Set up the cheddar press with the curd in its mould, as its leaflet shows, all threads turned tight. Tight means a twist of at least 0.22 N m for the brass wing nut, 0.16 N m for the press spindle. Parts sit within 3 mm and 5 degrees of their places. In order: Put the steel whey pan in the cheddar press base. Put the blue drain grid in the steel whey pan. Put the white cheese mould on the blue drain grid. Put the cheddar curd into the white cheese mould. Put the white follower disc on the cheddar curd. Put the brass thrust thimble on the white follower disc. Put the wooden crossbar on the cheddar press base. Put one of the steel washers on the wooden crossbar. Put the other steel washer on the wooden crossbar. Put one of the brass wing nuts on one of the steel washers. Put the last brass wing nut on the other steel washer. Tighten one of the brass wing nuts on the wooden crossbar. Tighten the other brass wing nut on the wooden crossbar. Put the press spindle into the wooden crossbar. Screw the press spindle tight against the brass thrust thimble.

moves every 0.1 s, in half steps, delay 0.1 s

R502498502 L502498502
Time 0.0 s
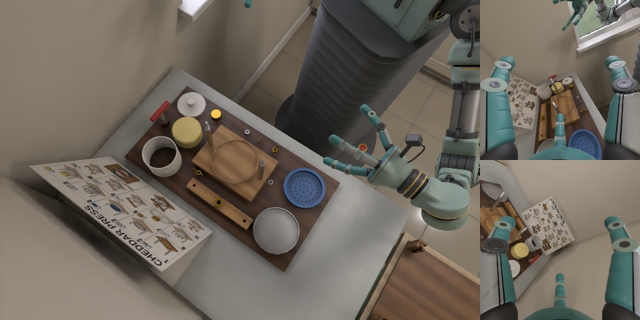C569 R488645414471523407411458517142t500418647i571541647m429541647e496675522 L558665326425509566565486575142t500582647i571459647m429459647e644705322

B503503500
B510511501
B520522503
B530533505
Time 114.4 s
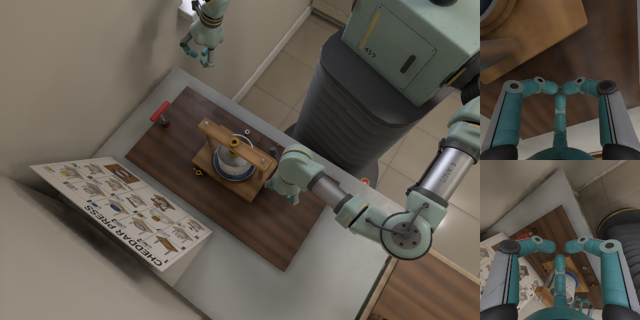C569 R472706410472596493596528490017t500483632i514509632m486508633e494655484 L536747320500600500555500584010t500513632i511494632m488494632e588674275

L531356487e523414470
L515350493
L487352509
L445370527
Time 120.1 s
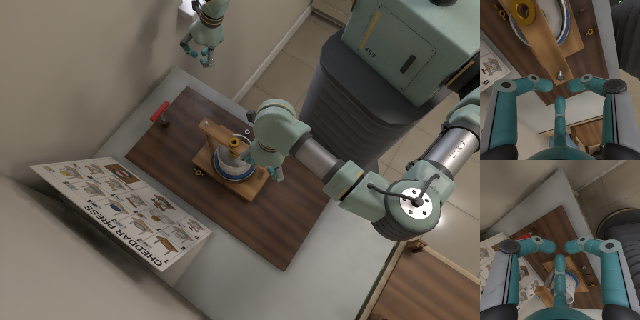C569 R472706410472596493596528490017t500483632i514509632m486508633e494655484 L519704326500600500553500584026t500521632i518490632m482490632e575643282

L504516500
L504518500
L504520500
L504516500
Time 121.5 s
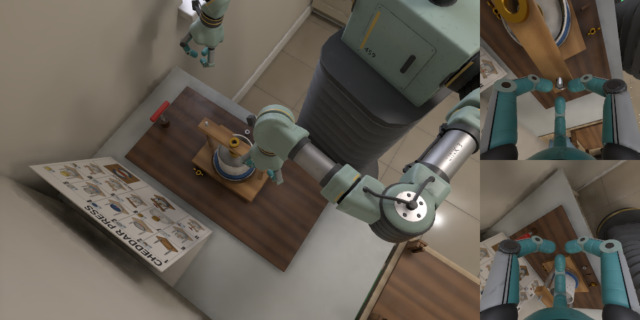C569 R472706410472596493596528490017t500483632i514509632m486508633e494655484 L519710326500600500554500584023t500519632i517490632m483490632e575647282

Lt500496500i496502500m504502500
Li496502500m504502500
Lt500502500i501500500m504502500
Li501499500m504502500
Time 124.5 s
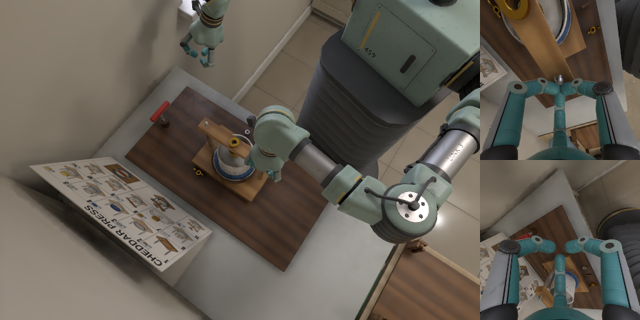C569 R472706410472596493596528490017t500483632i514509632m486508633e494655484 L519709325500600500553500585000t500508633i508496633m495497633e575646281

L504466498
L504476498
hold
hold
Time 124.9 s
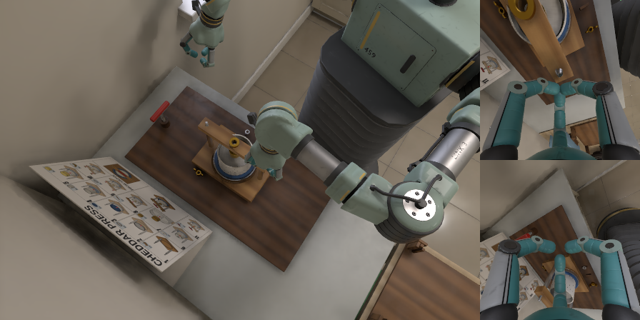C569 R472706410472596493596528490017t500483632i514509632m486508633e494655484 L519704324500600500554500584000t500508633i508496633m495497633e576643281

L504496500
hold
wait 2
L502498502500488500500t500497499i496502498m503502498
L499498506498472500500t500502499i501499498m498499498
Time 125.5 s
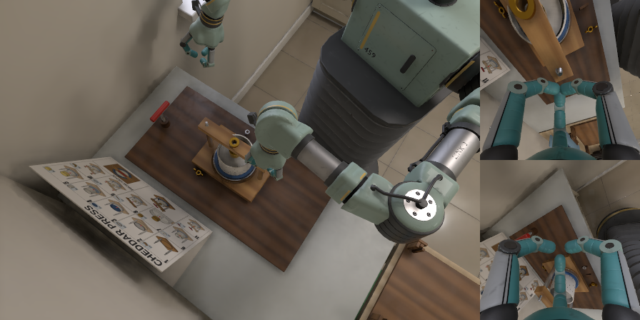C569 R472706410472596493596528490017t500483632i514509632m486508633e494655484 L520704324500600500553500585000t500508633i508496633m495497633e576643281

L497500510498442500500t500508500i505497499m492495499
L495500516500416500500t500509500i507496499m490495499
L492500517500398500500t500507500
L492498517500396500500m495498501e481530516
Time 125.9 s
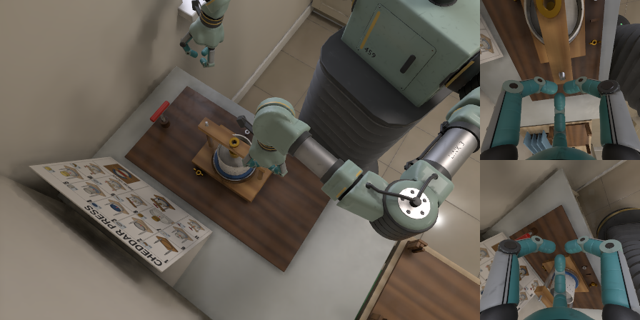C569 R472706410472596493596528490017t500483632i514509632m486508633e494655484 L518704326500600500519500598013t500516633i513493632m488493632e574644283

L495498516498416500500e485530513
Re498504496 L497498510500440500500e489522511
L502498504500468500500
hold
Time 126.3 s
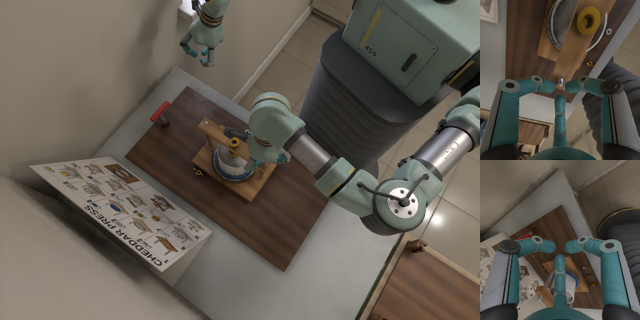C569 R472706410472596493596528490017t500483632i514509632m486508633e494654484 L517704329501600500471500596019t500518632i515492632m485491633e572648285

hold
L502496500
hold
L502498500500500502500
L504500500500490502500
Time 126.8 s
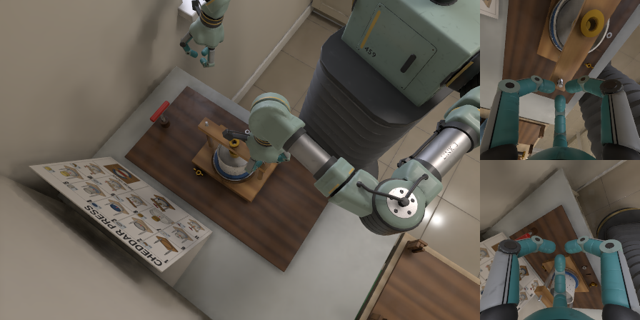C569 R472706410472596493596528490017t500483632i514509632m486508633e494655484 L517704329501600500468500595019t500518632i515492632m485491633e571649285

L504504500500480502500
L506512501500472502500
L504518500500472502500
L504520500
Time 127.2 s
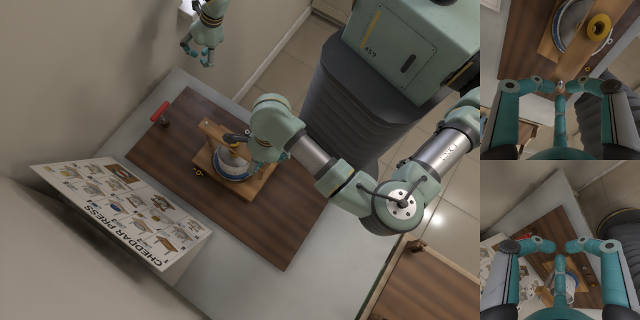C569 R472706410472596493596528490017t500483632i514509632m486508633e494655484 L517706329500600500457500590019t500518632i515491632m485491633e572650285

L504520498500492500500
L504516500500498500500
L504512500
hold
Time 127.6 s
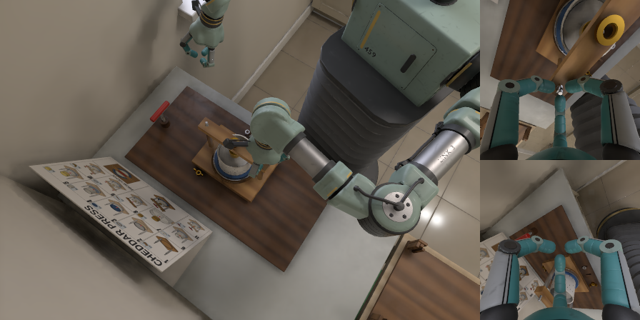C569 R472706410472596493596528490017t500483632i514509632m486508633e494655484 L517710329500600500451500587019t500518632i515491632m485491633e572653284

hold
hold
L502498498t500495500i497502500m504502500
Li496502500
L502500498t500495500m505503500
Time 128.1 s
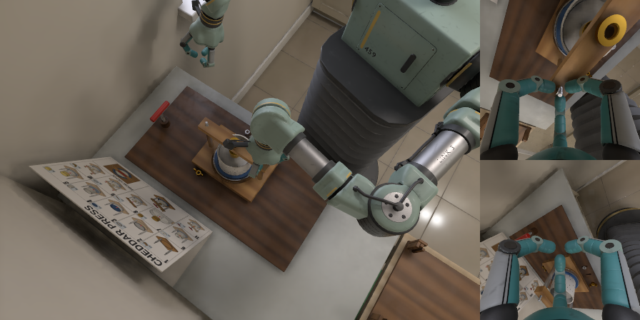C569 R472706410472596493596528490017t500483632i514509632m486508633e494655484 L517710329499600500451500587015t500515633i514492632m486492633e572654284

Lt500496500i496502500m505503500
L504498500t500496500i496502500m505503500
Lt500496500i496502500m501500500
Lt500501500i496502500
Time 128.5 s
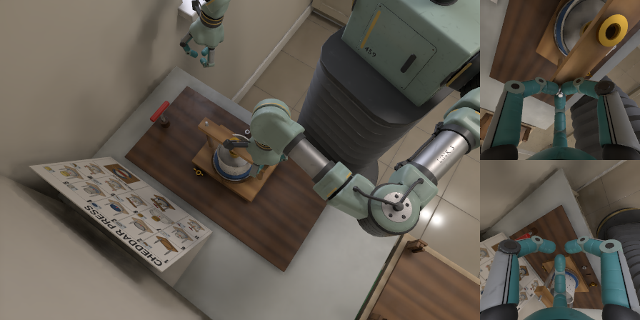C569 R472706410472596493596528490017t500483632i514509632m486508633e494655484 L517710329499600500451500587006t500511633i510494633m491495633e572654284

Lt500498498i498501498m503502497
Lm504503497
hold
Li498501498
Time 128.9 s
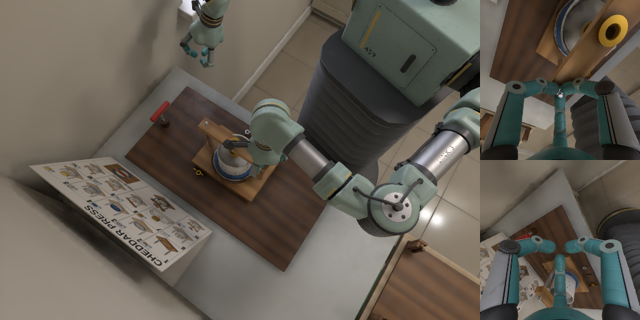C569 R472706410472596493596528490017t500483632i514509632m486508633e494655484 L517711329500600500451500587005t500510632i509494632m491495633e572654284

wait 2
Lm503502498
L504494500
L504490500
L504488500
L504486500
L502486500
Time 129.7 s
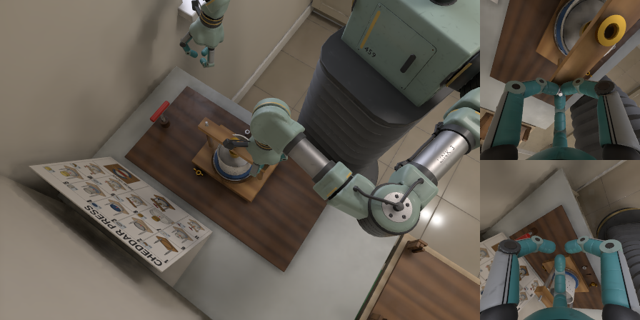C569 R472706410472596493596528490017t500483632i514509632m486508633e494655484 L517710329500600500451500587005t500510632i509494632m491495633e572654284

L502488500
L502488500
hold
L504492498
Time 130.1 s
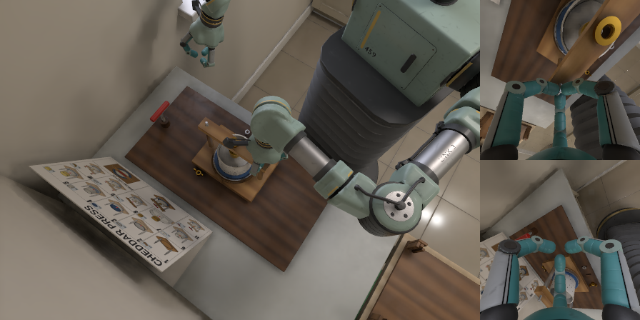C569 R472706410472596493596528490017t500483632i514509632m486508633e494655484 L517708329499600500451500587004t500510632i509495632m491495633e572652284

L504492498
hold
L502492500m502501499
L502492500
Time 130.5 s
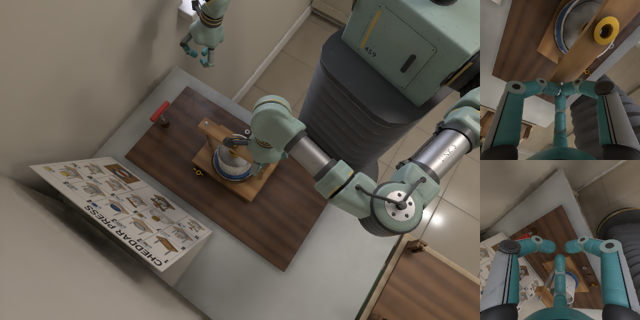C569 R472706410472596493596528490017t500483632i514509632m486508633e494655484 L517707329499600500451500587003t500510632i509495632m492496632e572652284

L502490500
L504490500i498502499
L504490500
L504488500
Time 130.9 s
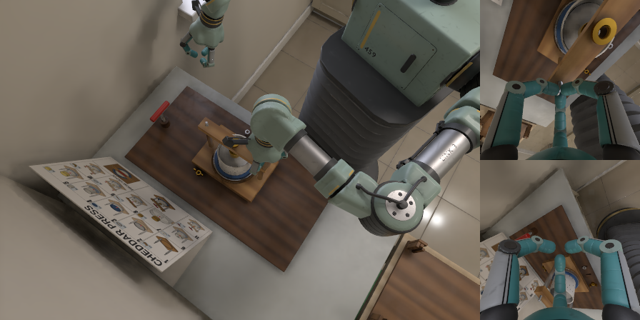C569 R472706410472596493596528490017t500483632i514509632m486508633e494655484 L517706329499600500451500587002t500509632i509495632m492496632e572651284

L504486500m502500500
L504486500t500499500
L504490500i497502498
hold
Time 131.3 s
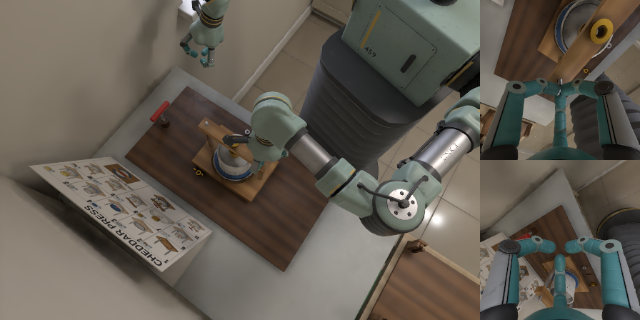C569 R472706410472596493596528490017t500483632i514509632m486508633e494655484 L517704329499600500451500587002t500509632i509495632m493496632e572650284

hold
hold
L517504491498504502500m502499499
L534512483496508504500
L567526466491514509500e552522452
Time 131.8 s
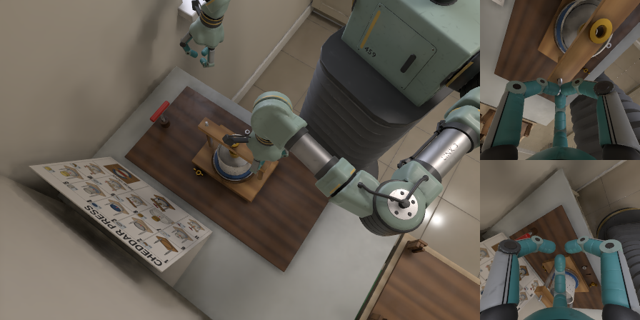C569 R472706410472596493596528490017t500483632i514509632m486508633e494655484 L517704329499600499452500588002t500509632i508495632m493496633e572649284

L595540450489522513500e580532433
L618556438485528517500
L626564432481530516500
L620574438479530516500
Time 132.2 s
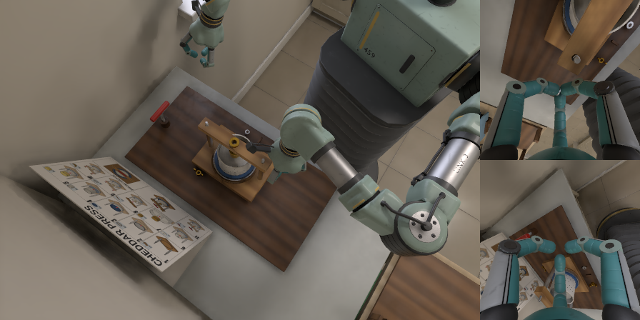C569 R472706410472596493596528490017t500483632i514509632m486508633e494655484 L534712319490599492464504593002t500509632i509495632m493496632e590655270

L603584449481528514500
L565594471483524511500
L525598492487518507500
L483590513e482566519
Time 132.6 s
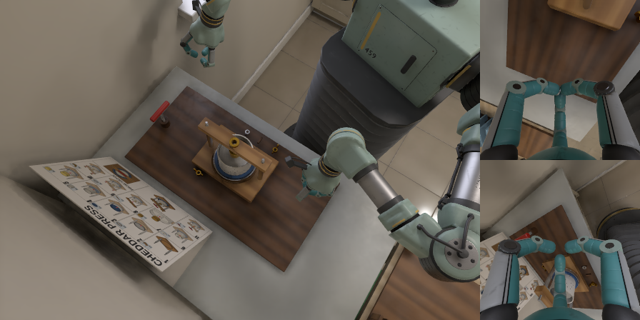C569 R472706410472596493596528490017t500483632i514509632m486508633e494655484 L549725311480597484478511597002t500509632i509495632m493496632e602660264

L458582526e461564531
L449576532e447548538
L453576530e449540538
L470566520500500502500e466530527
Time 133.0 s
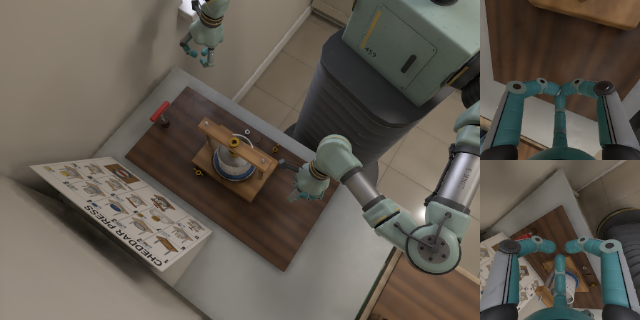C569 R472706410472596493596528490017t500483632i514509632m486508633e494655484 L543741314478596482482514597002t500509632i509495632m493496632e596671269

L487550509e485524517
L498532500t500499499i498501499m502501498e489512511
L502514498498500498500
hold
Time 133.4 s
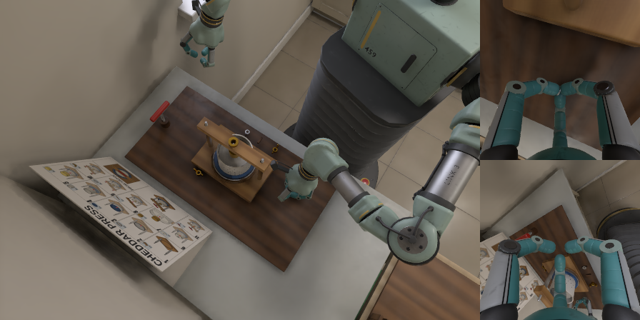C569 R472706410472596493596528490017t500483632i514509632m486508633e494655484 L539752317477596482482514597002t500509632i509495632m493496632e592675273

hold
hold
Li499501499m501500500
L502498500t500500501i499500500m500500501
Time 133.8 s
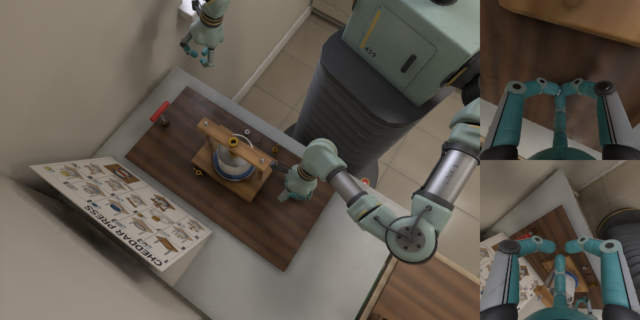C569 R472706410472596493596528490017t500483632i514509632m486508633e494655484 L539752317478596482482515597002t500509632i509495632m493496632e592675273

Lt500502500i501499500m499499500
Lt500503500i503498500m497498500
L504496500t500504499i504498499m496498499
L504494500t500508500i507496500m492495500
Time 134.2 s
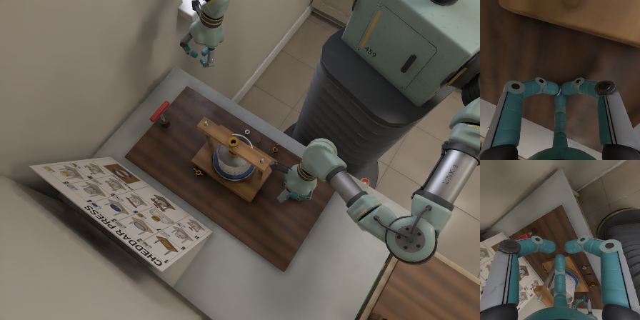C569 R472706410472596493596528490017t500483632i514509632m486508633e494655484 L539752317478596482482515597006t500511632i510494632m491495632e592675273

L504492500504500494500
L504490500511502489500
L504486500520504476500
L504484500525506468500
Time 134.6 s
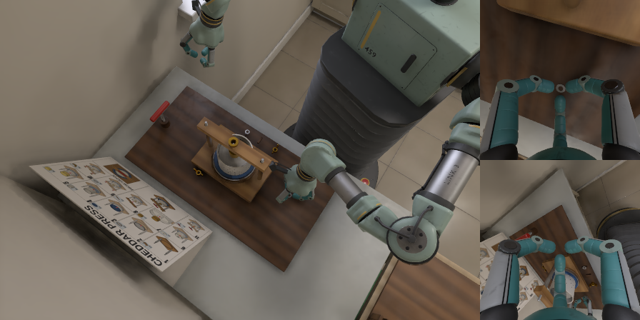C569 R472706410472596493596528490017t500483632i514509632m486508633e494655484 L540751317482597485484512598021t500518632i516490632m484491632e592674273

L504484500525504470500
L504486502520504478500
L502490500511502487500
L500494500
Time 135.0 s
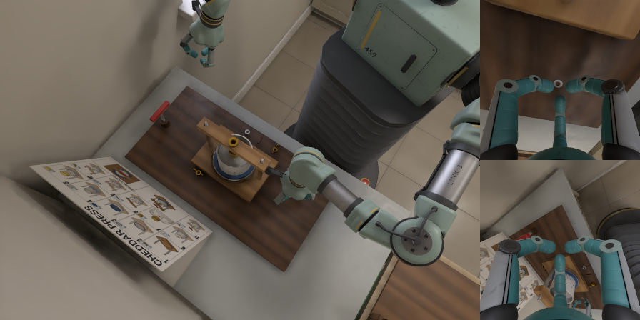C569 R472706410472596493596528490017t500483632i514509632m486508633e494655484 L541749317498600499488501599022t500519632i517490632m484491632e592672272

hold
L500498500500498498500
hold
hold
hold
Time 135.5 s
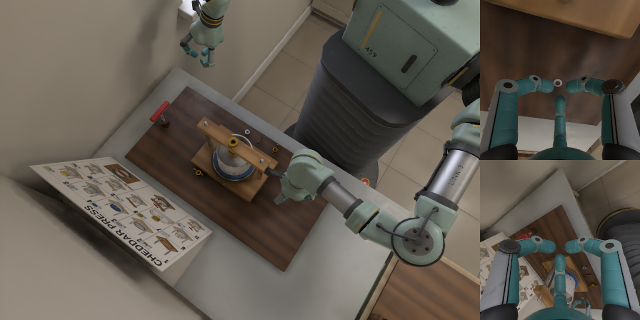C569 R472706410472596493596528490017t500483632i514509632m486508633e494655484 L541749317499600500488499599022t500519632i517490632m484491632e592672272

hold
L500504498
L498510496498500496500
L499518494
L500520496
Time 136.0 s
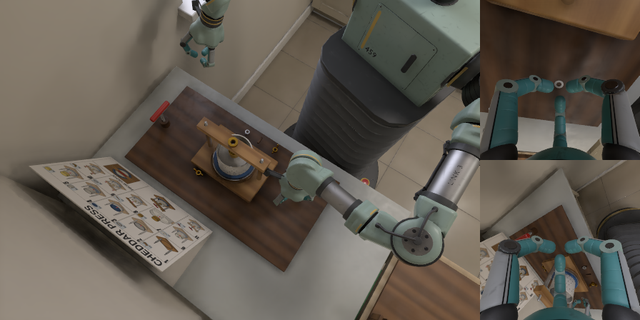C569 R472706410472596493596528490017t500483632i514509632m486508633e494655484 L540750317500600501488499599022t500519632i517490632m484491632e592673272

L502516500
L502510500
hold
L502504500
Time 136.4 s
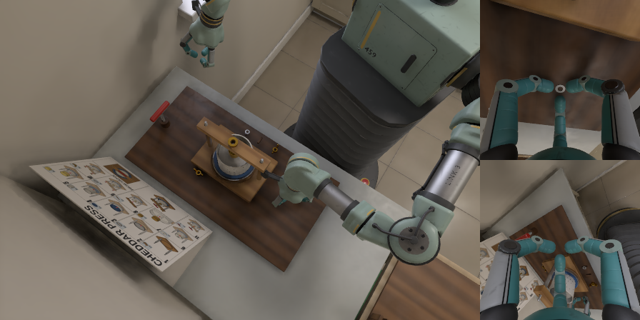C569 R472706410472596493596528490017t500483632i514509632m486508633e494655484 L540753316501600500487500599022t500519632i517490632m484491632e591674273

hold
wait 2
Lt500495500i496502500m504502500
hold
hold
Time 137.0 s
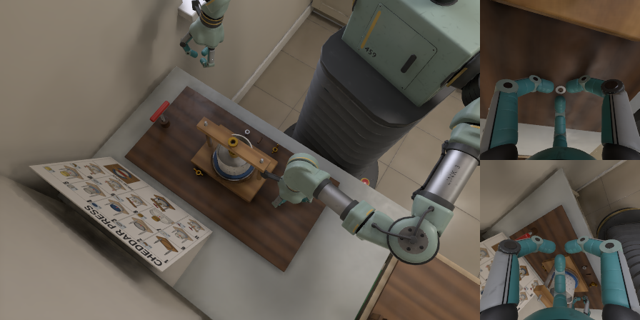C569 R472706410472596493596528490017t500483632i514509632m486508633e494655484 L540753316501600500487500599020t500518632i516490632m484491632e591674273

Lt500496501i497503501m504502501
Li497503501m504502501
Lt500496500i496503500m504502500
Lt500500499i499500500m501500500
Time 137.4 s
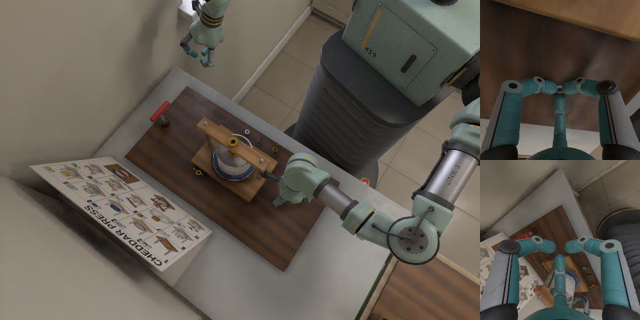C569 R472706410472596493596528490017t500483632i514509632m486508633e494655484 L540753316501600500487500599010t500512633i512493633m489493633e591674273

Lt500498498i497502497m503502497
Lt500497497i495503496m505503496
hold
hold
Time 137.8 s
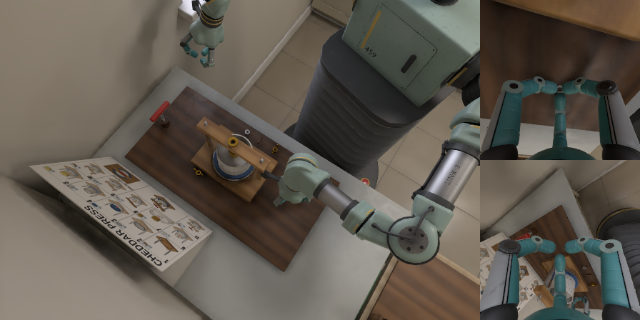C569 R472706410472596493596528490017t500483632i514509632m486508633e494655484 L540753316501600500487500599010t500512633i512493633m489494633e591674273

hold
L504486500
L506470499
L521442490
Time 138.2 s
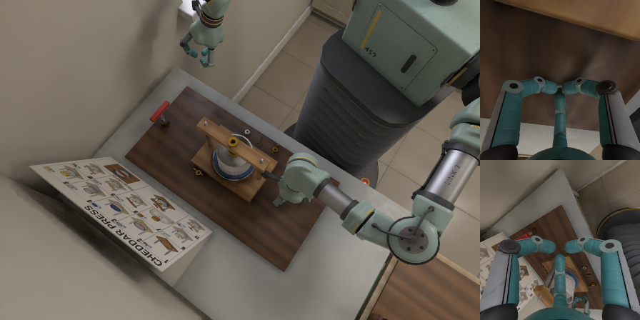C569 R472706410472596493596528490017t500483632i514509632m486508633e494655484 L540752316501600500487500599010t500512632i512493633m489494633e591674273

L534418483
L521390490
L489372507
L451366528
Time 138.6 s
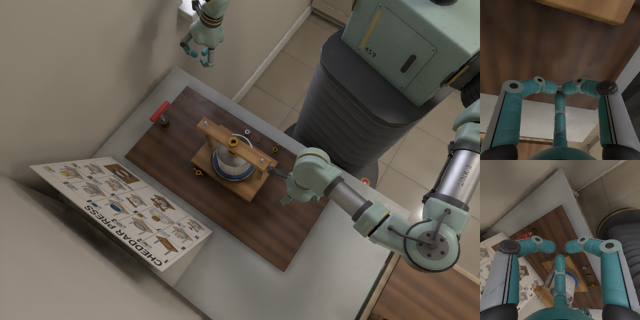C569 R472706410472596493596528490017t500483632i514509632m486508633e494655484 L543738315501600500488500599010t500512632i512493633m489494633e594665269

L428374540
L416384547
L414392549502500500500
L420404545e431446558
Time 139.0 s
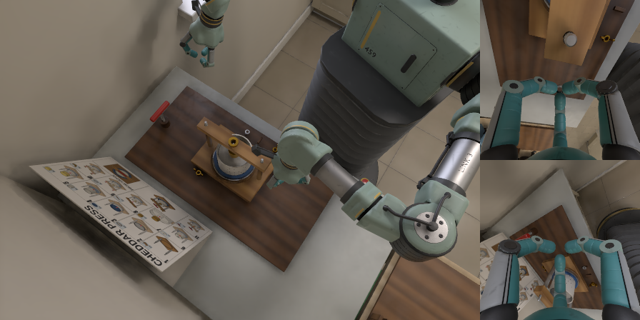C569 R472706410472596493596528490017t500483632i514509632m486508633e494655484 L531716321501600500488500599010t500512632i512493633m489494633e584650274

L428418540e439458557
L447450530
L468482519
L487500509
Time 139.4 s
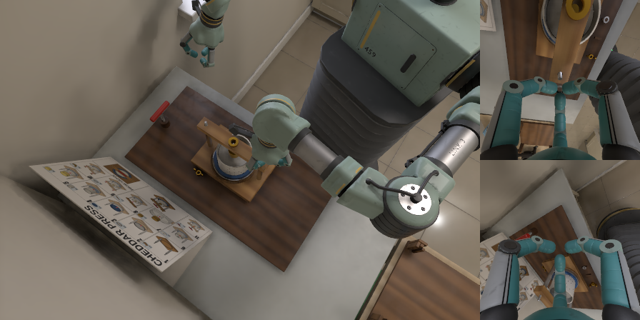C569 R472706410472596493596528490017t500483632i514509632m486508633e494655484 L518703328501600501488500599010t500512632i512493633m489494633e574642283

hold
hold
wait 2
L502502500
L500506500
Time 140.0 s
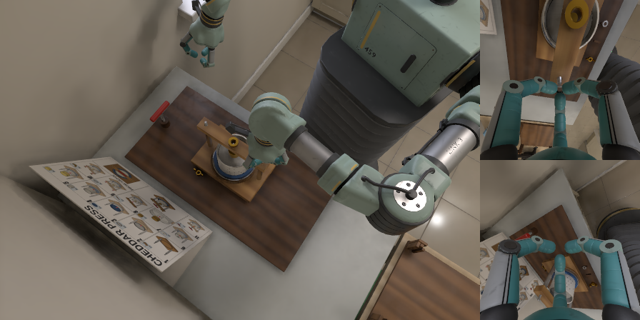C569 R472706410472596493596528490017t500483632i514509632m486508633e494655484 L517704329501600501488499599010t500512632i512493633m489494633e572642285

L500508500
L502508500
L502510500
L504510500
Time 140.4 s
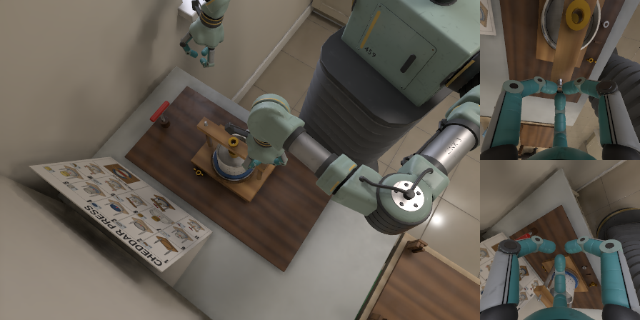C569 R472706410472596493596528490017t500483632i514509632m486508633e494655484 L517705329501600501488499599010t500512632i512493633m489494633e572643285

L504510500
L504510500
L504510498
L502510498
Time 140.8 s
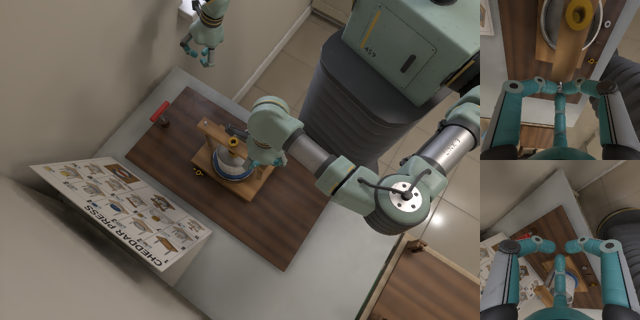C569 R472706410472596493596528490017t500483632i514509632m486508633e494655484 L517708329501600501488499599010t500512632i512493633m489494633e572644285

L502510498
L504510500
L504506500
L504502500500500500500
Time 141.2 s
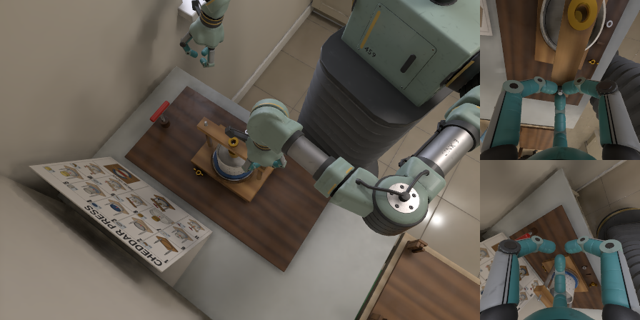C569 R472706410472596493596528490017t500483632i514509632m486508633e494655484 L516710329501600501488499599010t500512632i512493633m489494633e572646285

hold
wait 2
Lt500498499i498501498m503501498
Lt500501500i499500500m501500500
Lt500502500i501499500m499499500
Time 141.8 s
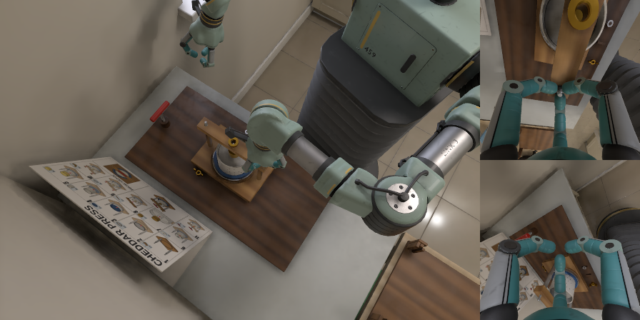C569 R472706410472596493596528490017t500483632i514509632m486508633e494655484 L517711329501600501488499599010t500512633i512493633m489494633e571646285

Lt500503500i503498500m497498500
Lt500506500i505497500m494497500
hold
hold
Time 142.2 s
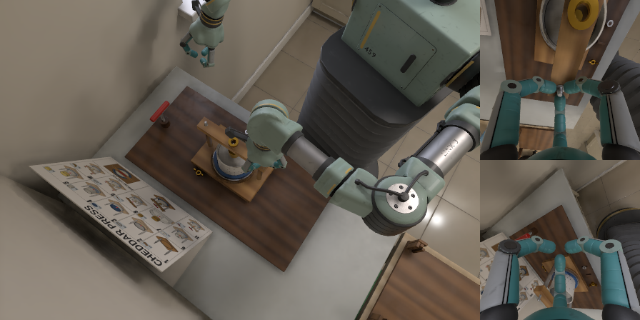C569 R472706410472596493596528490017t500483632i514509632m486508633e494655484 L517711329501600501488499599015t500516633i514492632m487492633e571646285

Lm499499500
hold
hold
R513506491 L504484500499500506500t500501500i501499500m499499500
R524518476498500498500 L508468499497500514500
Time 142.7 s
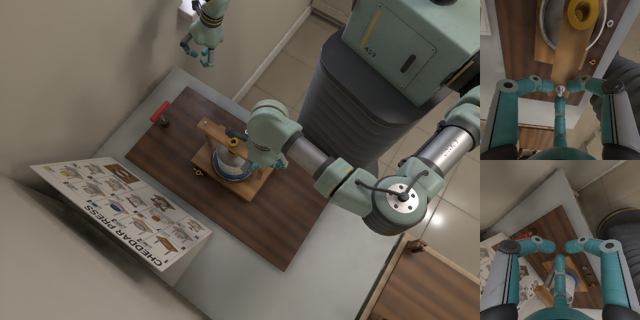C569 R472706410472596493596528490017t500483632i514509632m486508633e494655484 L517710329501600501488499599022t500519632i517490633m484490633e571646285

R546542452496500496500 L519440486494500526500
R566560429495500494500 L539424469491500533500t500501500m499500500
R586580411495498492500 L567422442491500533500
R595588400493498489500 L593438418490500525500
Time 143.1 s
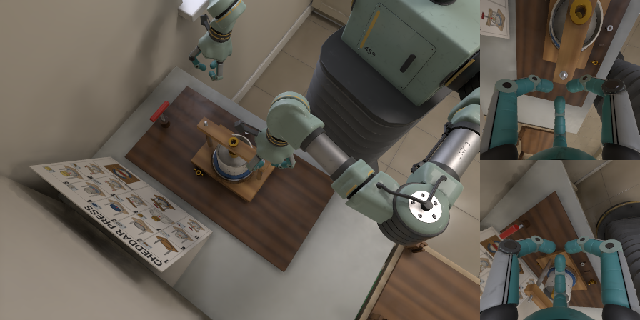C569 R482716399475596491597524490017t500483632i514509632m486508633e489662474 L521699324483598496488502599025t500520632i517490633m482490633e581639277

R597592398493500489500 L607462401491500513500
R593590400495500490500 L611482397492498503500e626494434
R586586407497500488500 L609502401492498497500
R578582414499500486500 L602516406490498495500
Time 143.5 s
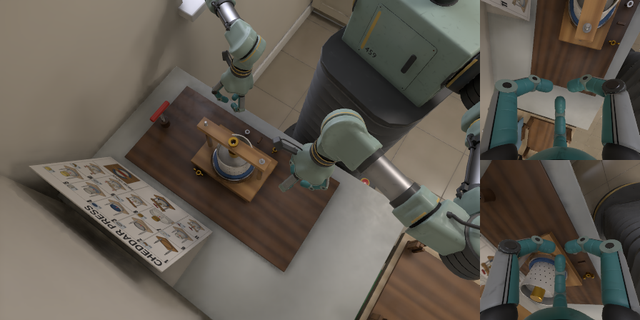C569 R496731383481597488598518489017t500483632i514509632m486508633e485673459 L537694308477597491487506599025t500521632i517490633m482490633e599636266

R564576429508500481500 L589534419490500497500
R549566446514500475500 L572548436490500501500
R529548468518500475500 L547552462492500503500
R513528485518500481500 L526544482
